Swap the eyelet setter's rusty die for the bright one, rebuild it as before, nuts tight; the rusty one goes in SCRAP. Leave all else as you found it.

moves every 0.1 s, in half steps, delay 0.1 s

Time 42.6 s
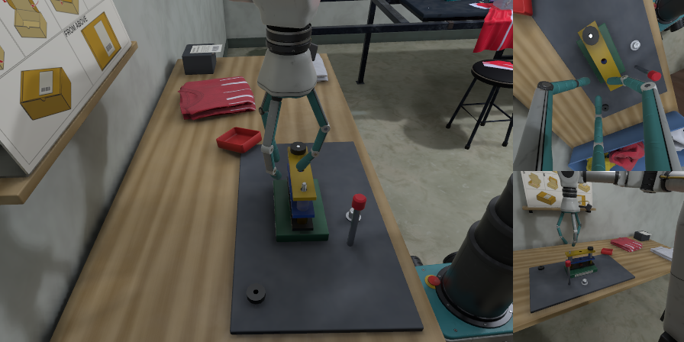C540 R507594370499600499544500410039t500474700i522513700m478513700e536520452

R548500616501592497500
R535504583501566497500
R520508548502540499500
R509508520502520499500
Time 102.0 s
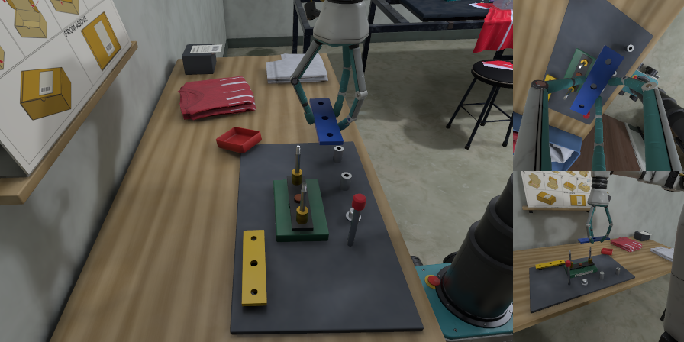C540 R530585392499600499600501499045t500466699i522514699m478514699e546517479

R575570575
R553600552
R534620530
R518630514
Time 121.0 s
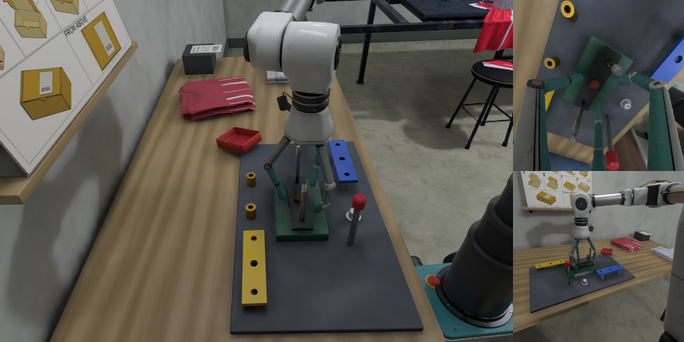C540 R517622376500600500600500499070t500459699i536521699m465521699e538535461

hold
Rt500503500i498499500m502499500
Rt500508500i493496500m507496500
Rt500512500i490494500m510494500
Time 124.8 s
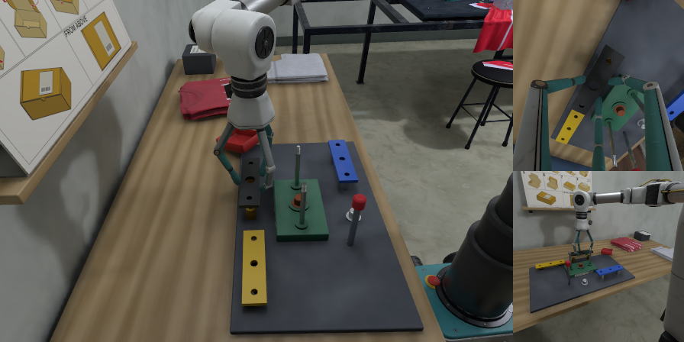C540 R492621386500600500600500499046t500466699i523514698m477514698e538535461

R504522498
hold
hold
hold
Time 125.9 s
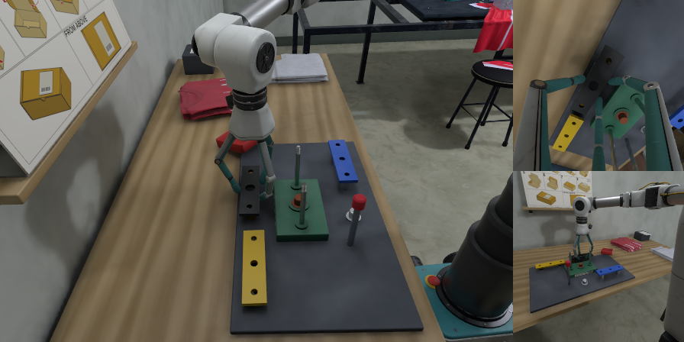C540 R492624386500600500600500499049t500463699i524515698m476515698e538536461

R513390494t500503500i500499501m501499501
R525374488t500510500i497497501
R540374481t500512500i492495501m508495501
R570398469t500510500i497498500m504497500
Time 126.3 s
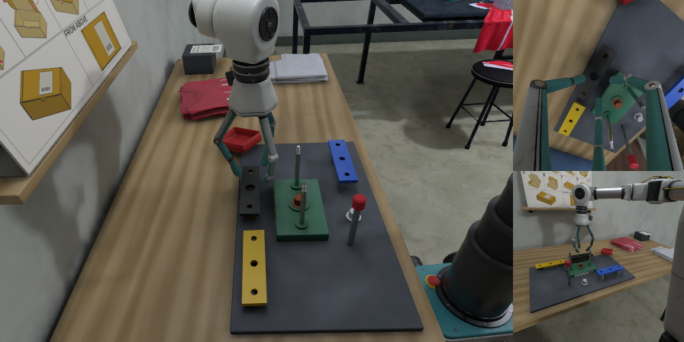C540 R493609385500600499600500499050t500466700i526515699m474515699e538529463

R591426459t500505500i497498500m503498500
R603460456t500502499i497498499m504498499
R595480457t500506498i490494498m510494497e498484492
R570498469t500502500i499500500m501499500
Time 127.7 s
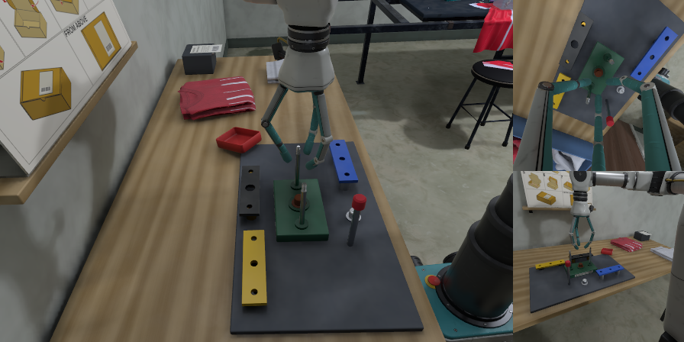C540 R514597376500600500600500499034t500476699i520512699m480512700e538522462

R502592499
R503602496
R504602498
R504586498
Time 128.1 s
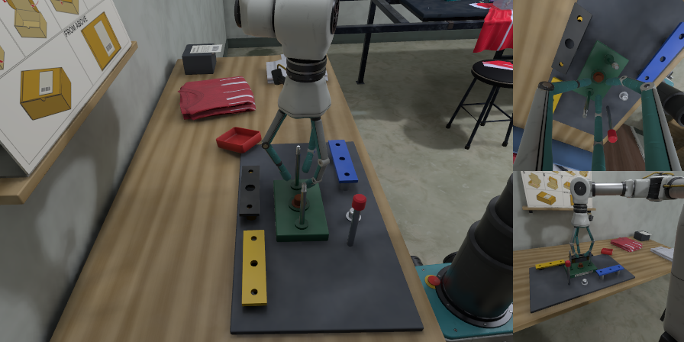C540 R514610376500600500600500499034t500476699i520512699m480512700e538529462

R504566498t500502501i499499501m503499500
R502540499t500508501i494496501m508496500
R503520496t500503500i499499500m502499500
R501508497t500506498i492496498m508495498
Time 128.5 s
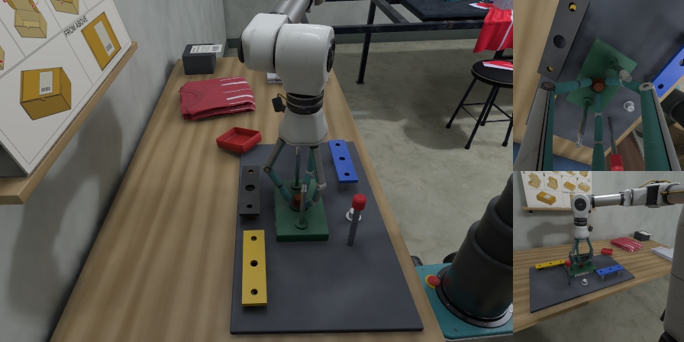C540 R514622376500600500600500499028t500480700i519511700m483510700e538535461

Rt500504500i497499500m502498500
Rt500504500i497498500m504498500
Rt500499500m501500500
Rt500503498i494496497m507496497
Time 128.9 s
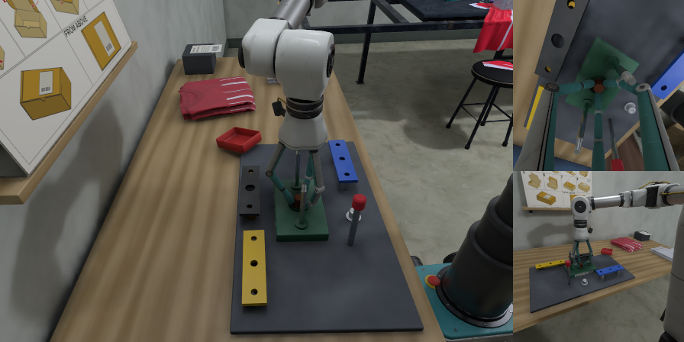C540 R514623376500600500600500499018t500485700i514509699m487507700e538536461

Rt500504498i493496497
Ri495497498m505497498
R502498499m506497498
R502484499t500504499i495497498
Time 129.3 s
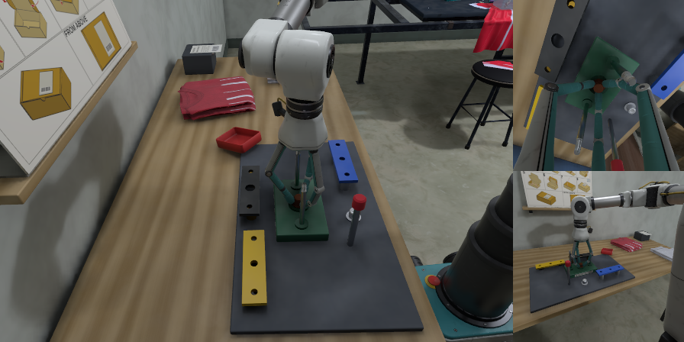C540 R514624376500600500600500499016t500485699i513508699m488507699e538536461

R502462499
R502426499i494496498
R504394498
R501370502m507496498e503432507
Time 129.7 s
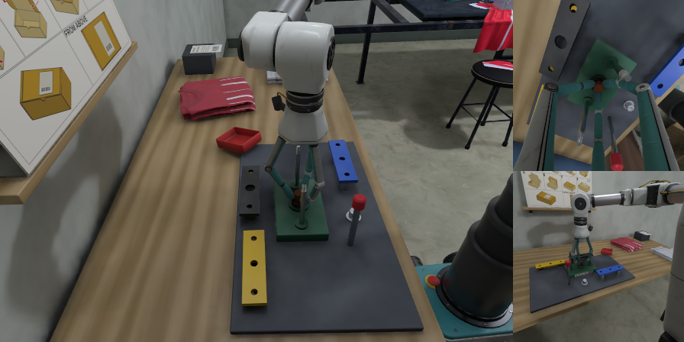C540 R514617376500600500600500499016t500485699i513508699m488507699e538532462

R496358511t500505498i492496497m508496497
R482372537t500506498i491495497m509496497
R464402570
R449436602m508495497
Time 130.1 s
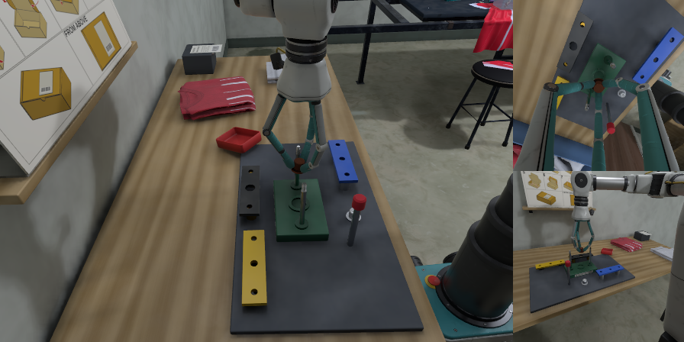C540 R513596379500600500600500499016t500486698i513508698m489507699e540521466

R437466620
R435484628
R434494631
R434500631
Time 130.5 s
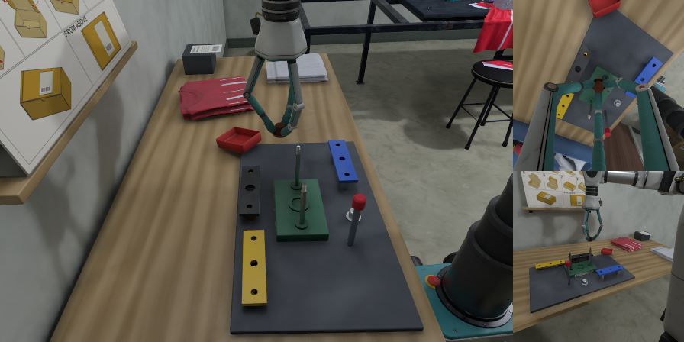C540 R504591395500600499600500499015t500485698i513507698m489506699e544520475

R434504631
R434514631
R435528628
R440548621e524520537
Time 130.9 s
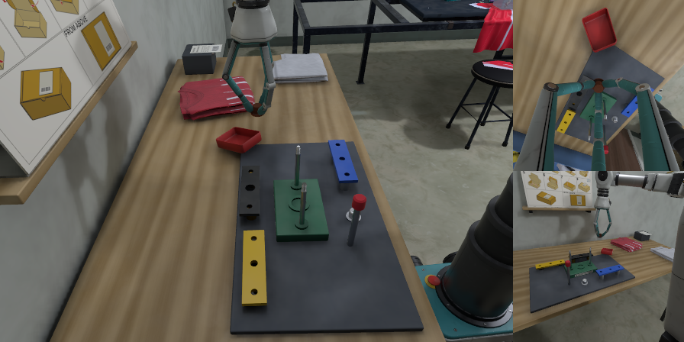C540 R493592417500600499600500499015t500485698i513507698m489506699e550522486

R446572610
R456592589
R468606564
R480602538
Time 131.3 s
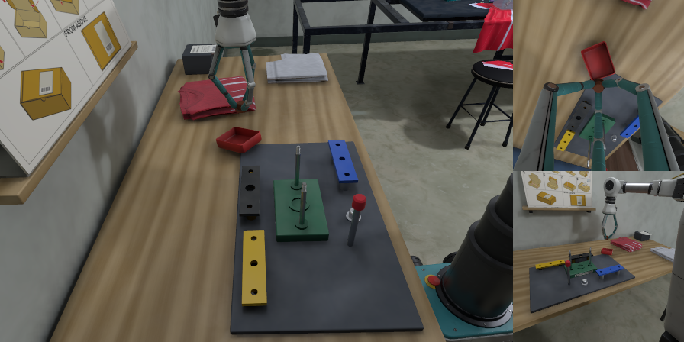C540 R484602435501600499600499499015t500485698i513507698m489506699e553526491

R492582519m509496497
R497554508
R501528502
hold
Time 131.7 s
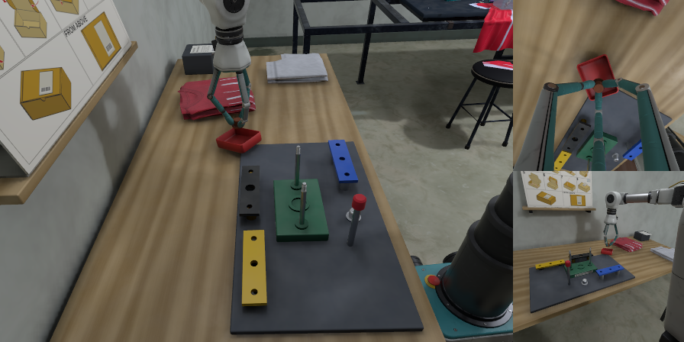C540 R481617440501600500600499499015t500486698i513507698m489507699e553533491

hold
hold
hold
R506514493
R506530488
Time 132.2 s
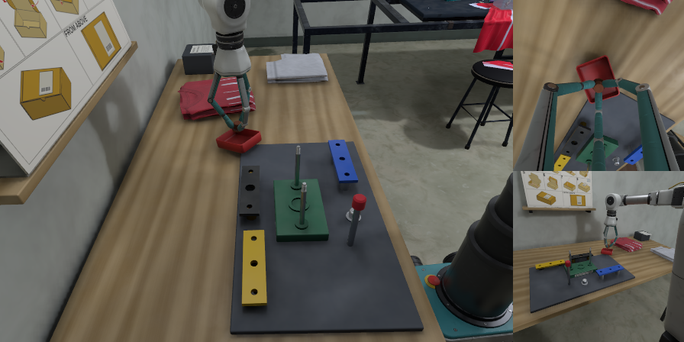C540 R481618440500600500600500499015t500486698i513507698m489507699e553533491

R506546488
R503548492
R505538496
R505524497
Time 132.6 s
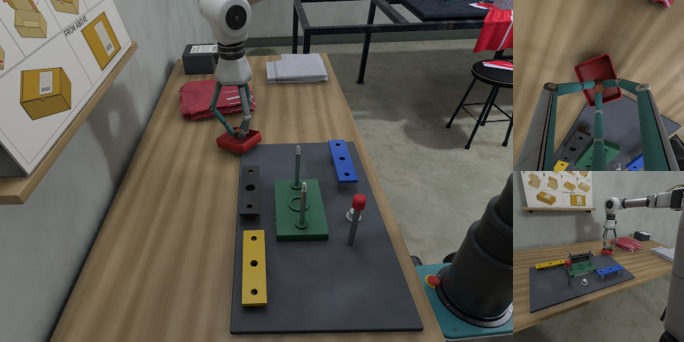C540 R481624439500600500600500499015t500486698i513507698m489507699e553536490

R503510496
hold
hold
hold
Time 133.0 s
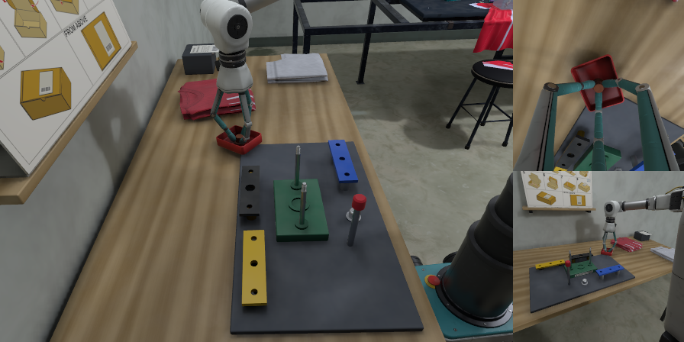C540 R481628439500600500600500499015t500486698i513507698m489507699e553538490

hold
hold
R502498499t500504499i495497498m506497498
Rt500501500i499499500m501499500
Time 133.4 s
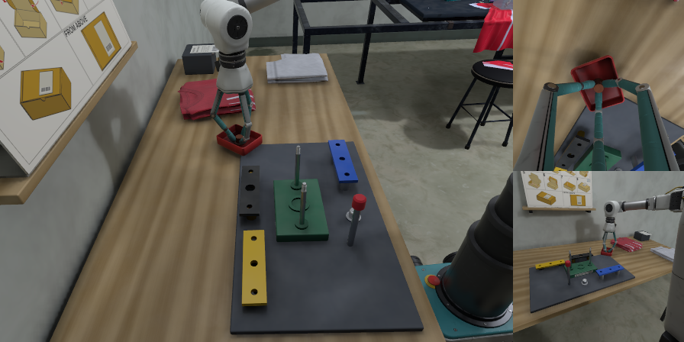C540 R481628439500600500600500499015t500485698i513507699m489507699e553538490

Rt500499500i501500500m499500500
R504492498t500499500i501501500m499501500
R504474498t500498500i501501500m498501500
R505448496t500498500i502501500m498501500
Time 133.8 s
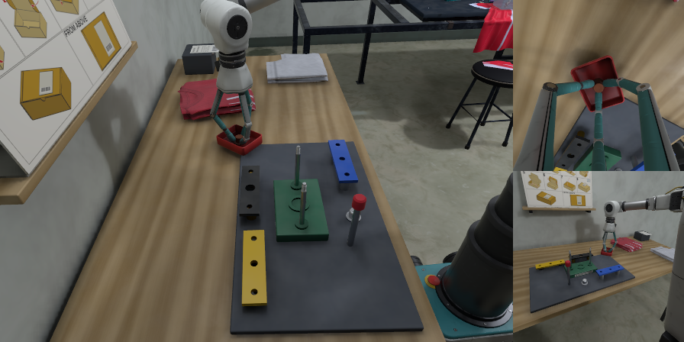C540 R481628439500600500600500499019t500484699i515508699m487507699e553538490

R510416489t500493500i506503500m492504500
R518392478t500497500i503501500m496502500
R535382461t500497500i503502500m496503500e503448505
R549386446
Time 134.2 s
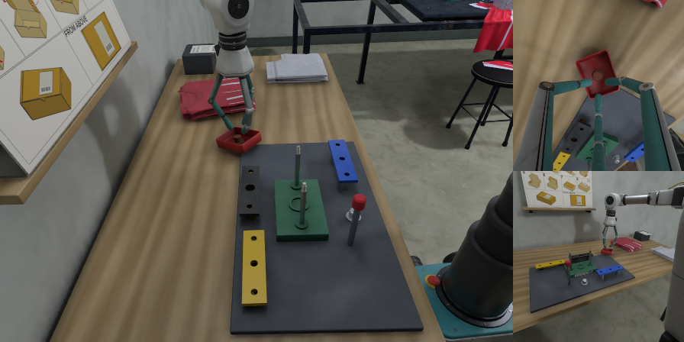C540 R483615437500600499600500499030t500478699i519511699m482510699e553534491

R567400426t500498501
R579420414
R587438403m499500500
R592454399
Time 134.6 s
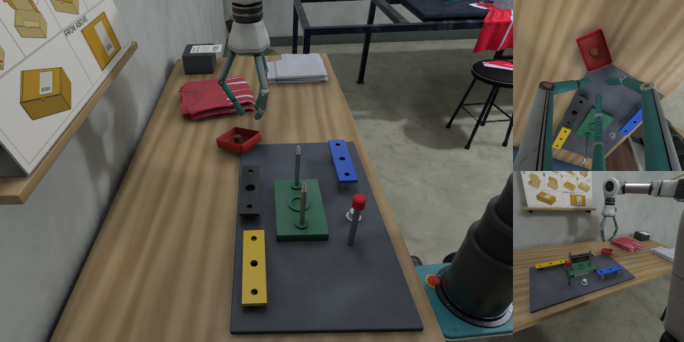C540 R493600426499600500600501499034t500476700i520512699m480512699e554526492

R594468394
R597480392
R599488391
R599492391e471488454
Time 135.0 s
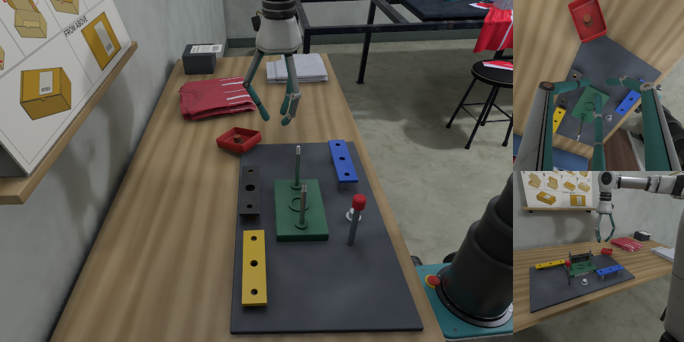C540 R507595410499600500600501499034t500476700i520512699m480512699e551523488

R597496392
R597498392
R598504394
R598512394
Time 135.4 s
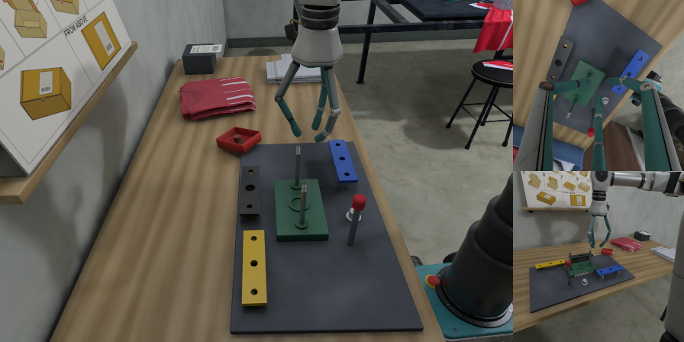C540 R522595392500600500600500499034t500476700i520512699m480512699e546521479

R594530396
R587550403
R571578422
R555602443
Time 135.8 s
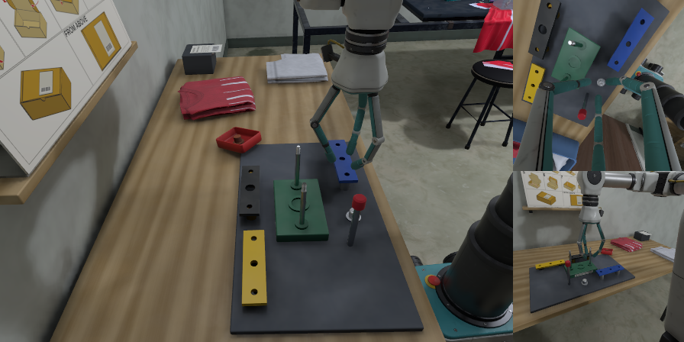C540 R537600376500600500600500499034t500476700i520512699m480512699e540523466

R532610465e487556464
R518604483
R506580495
R504554498
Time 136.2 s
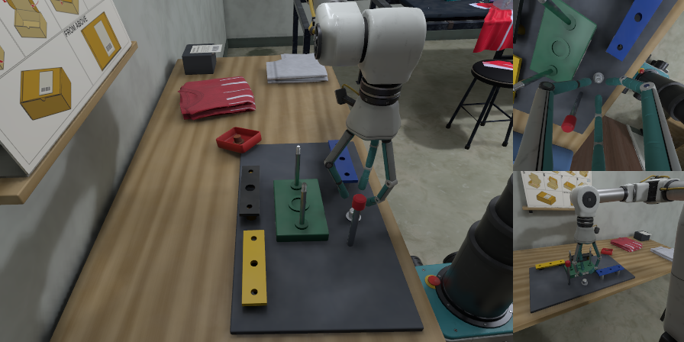C540 R542617371500600500600500499034t500476700i520512699m480512699e537531458

R502528499
hold
R504504498
hold
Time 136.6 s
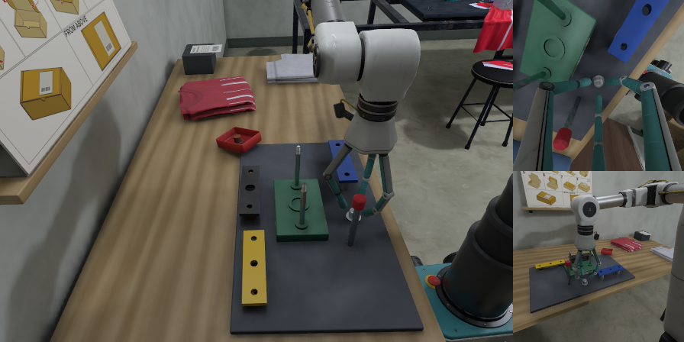C540 R542622371500600500600500499034t500476700i520512699m480512699e537535458

hold
hold
R502510499
R500522500
R500530500
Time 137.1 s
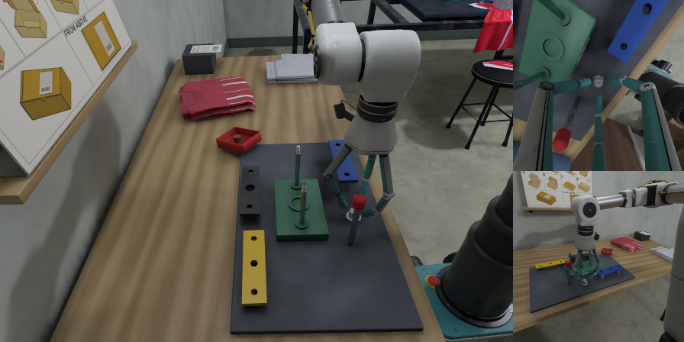C540 R542623371500600500600500499034t500476700i520512699m480512699e537535458

R500530500t500503500i499499501m502499501
R501520497t500509500i494496501m507496501
R501512497t500502500i499499500m501499500
Rt500506498i492496497m508496497
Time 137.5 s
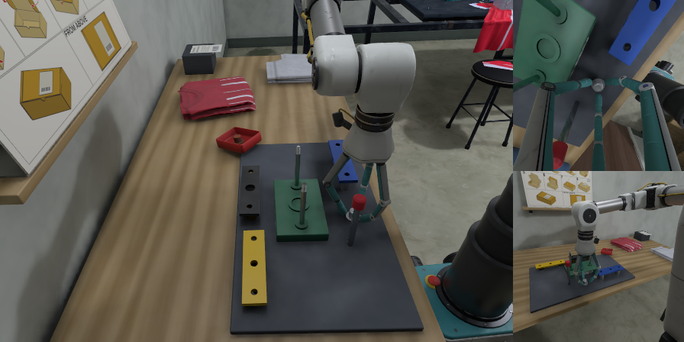C540 R542628371500600500600500499028t500481700i518510700m482510700e537538458

R502502499t500503500i497499500m503498500
Rt500504501i497499501m503498501
Rt500499500i501500500m499500500
Rt500503498i495497498m506497497
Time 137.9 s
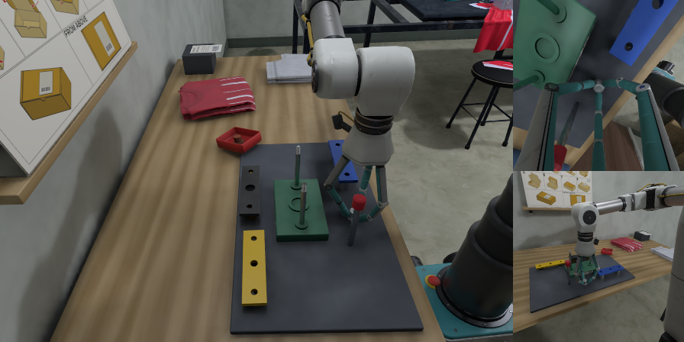C540 R542629371500600500600500499018t500485700i514508700m486508700e537538458

Rt500506497i491495496m509495496
hold
Rt500507498i491495497m508495497
R504486498
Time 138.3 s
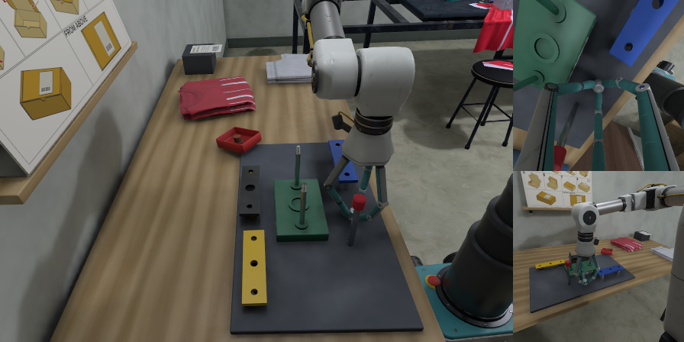C540 R542629371500600500600500499016t500486698i513507698m488507698e537538458

R504466498m509495497
R499436498
R495406498
R475396503
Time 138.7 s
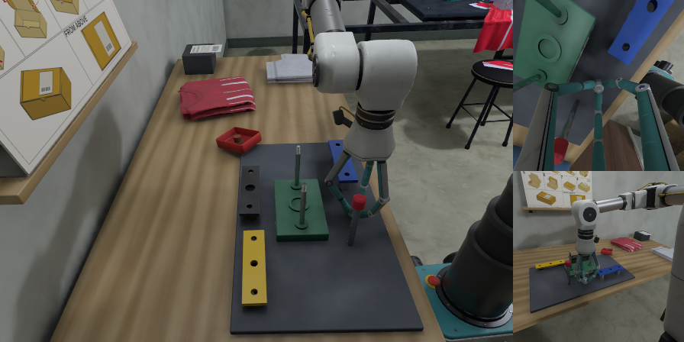C540 R542625371500600500600500499015t500486698i513507698m488507698e537536458

R444404509
R410430516e507462519
R386462521
R384500522
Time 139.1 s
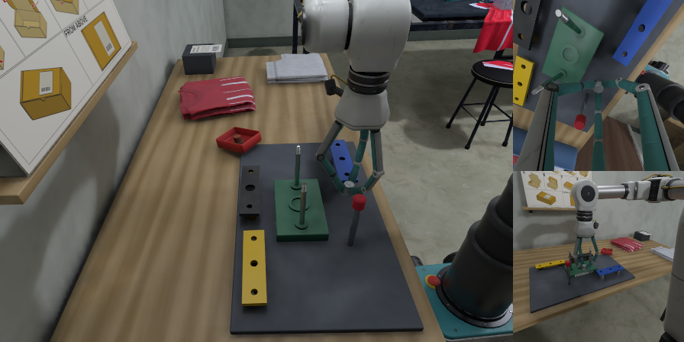C540 R535610372500600500600500499015t500486698i513507698m488507698e537529461

R396540518
R423560514
R453562509
R479548503
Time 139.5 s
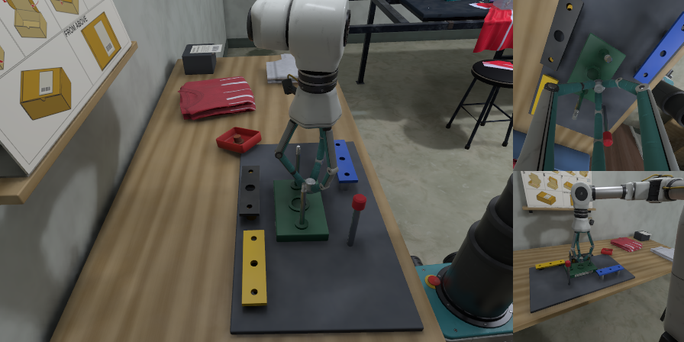C540 R517613376501600500600499499015t500486698i513507698m488507698e538530461

R494532501
R499518498
hold
hold
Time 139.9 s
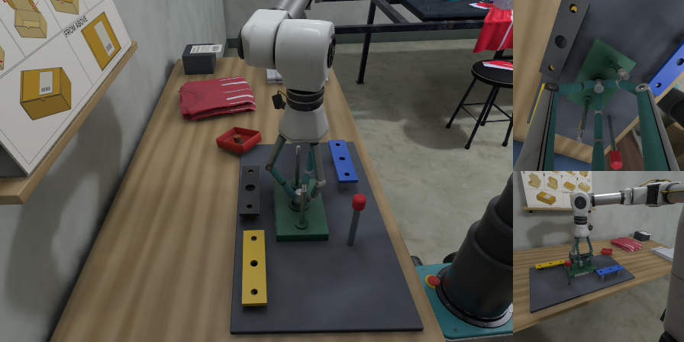C540 R514620376500600500600500499015t500486698i513507698m488507698e538534461

hold
hold
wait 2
R504500498t500505499m509496497
R502504499
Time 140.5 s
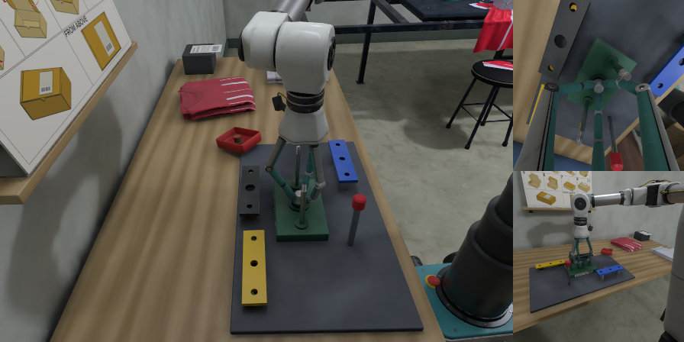C540 R514621376500600500600500499015t500486698i513507698m488507698e538534461

R502506499
R502508499
R501508497
R503508496
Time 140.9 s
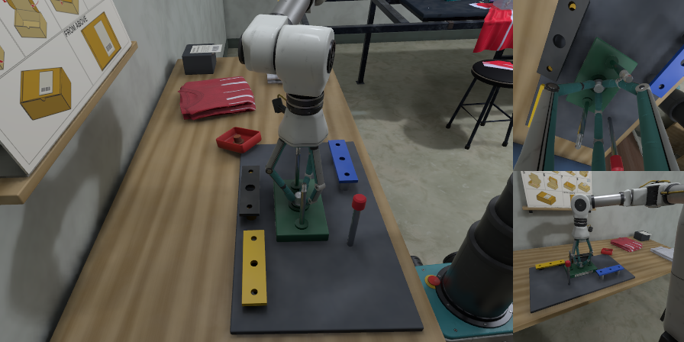C540 R514622376500600500600500499016t500486699i513507698m488507698e538535461

R501506497
hold
R502500499
hold
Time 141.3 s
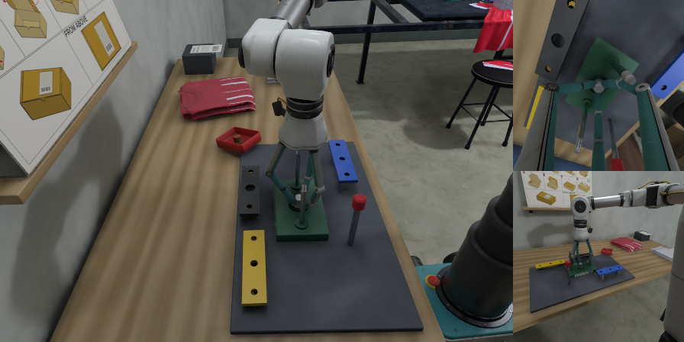C540 R514623376500600500600500499016t500486699i513507698m488507698e538535461

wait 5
R502500499t500503499i495498499m504498499
R502502499t500499500i500500501m500500501
R502500499i501500500m499500500
R502496499i500500499m500500499
R502474499i500500499m500500499
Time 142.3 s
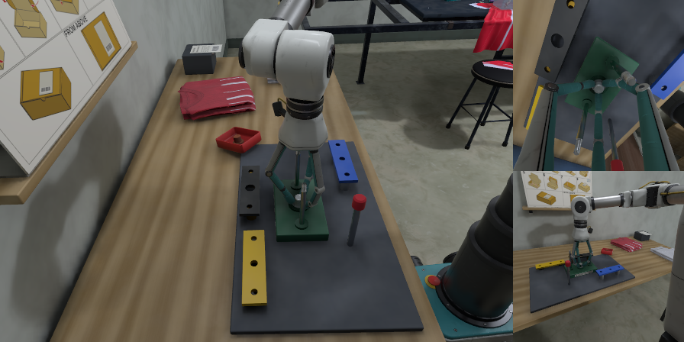C540 R514624376500600500600500499018t500485699i514508699m486508699e538536461

R502446499t500499500i501501500m499501500
R501410497t500491500i507504500m493504500
R503384496t500486501i512507501m488507501
R502364499t500483501i515509501m485509501e503432507
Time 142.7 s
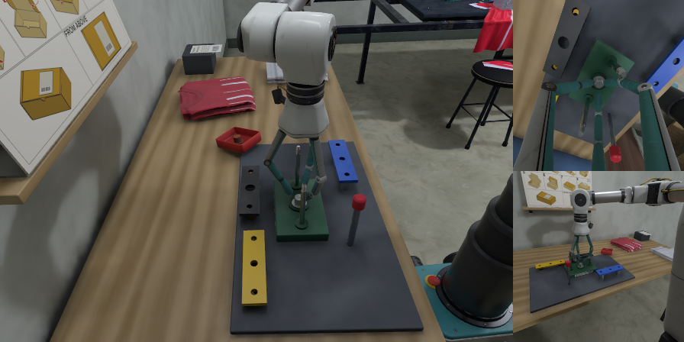C540 R514613376500600500600500499035t500476699i521512699m479512699e538530462

R495360503t500483500i515509500m485509500e505430506
R461386516i510506500m490506500
R427424532
R400478545
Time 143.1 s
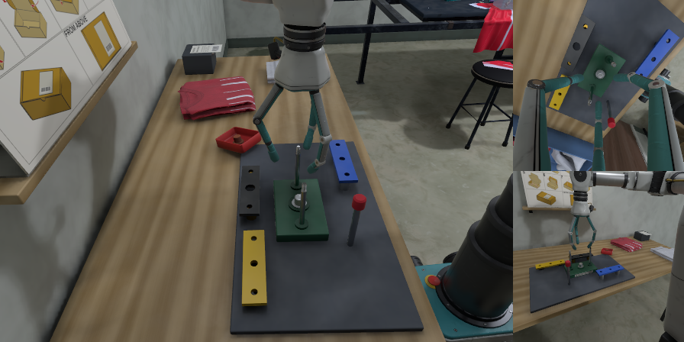C540 R511595377500600500600500499068t500459699i535520699m465520699e538522462

R394524548500502500500
R414572538
R439606526
R465620514
